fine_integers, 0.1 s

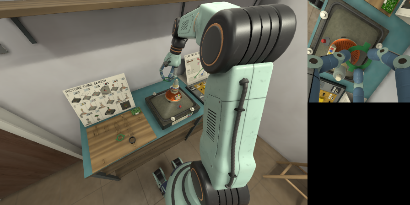R 466 -145 346, 0 18 -98, 100 1 0, 33, tips 0 -24 146, 22 12 147, -22 12 147. Base. Camera 42 175 739, 56 -29 -77, -46 -89 0
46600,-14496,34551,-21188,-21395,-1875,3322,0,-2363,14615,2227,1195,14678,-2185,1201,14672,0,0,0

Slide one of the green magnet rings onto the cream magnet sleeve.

46032,-19381,35240,-21143,-21333,-1912,1832,0,-1355,14207,735,418,14033,-709,412,14025,-4,-1,0
